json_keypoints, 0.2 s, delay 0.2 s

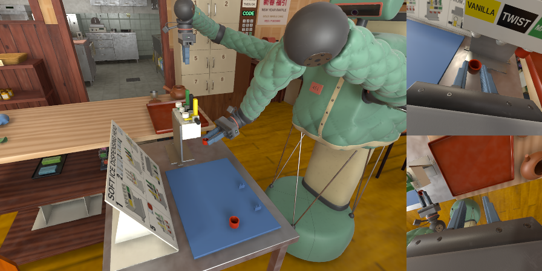R 624 -409 323, 0 0 -100, -15 -99 0, 36. L 652 -106 62, 92 4 -38, 4 -100 -1, 26. Base. Camera 993 563 519, -37 -78 -50, -91 42 1
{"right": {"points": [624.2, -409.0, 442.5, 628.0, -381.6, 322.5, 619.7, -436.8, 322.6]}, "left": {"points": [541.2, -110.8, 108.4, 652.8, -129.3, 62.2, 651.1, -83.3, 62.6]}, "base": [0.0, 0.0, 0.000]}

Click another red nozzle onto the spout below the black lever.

{"right": {"points": [624.3, -408.4, 442.8, 628.2, -381.2, 322.7, 619.9, -436.4, 322.9]}, "left": {"points": [583.7, -134.6, 125.0, 692.9, -155.6, 78.8, 694.9, -135.7, 79.0]}, "base": [0.0, -0.1, 0.000]}
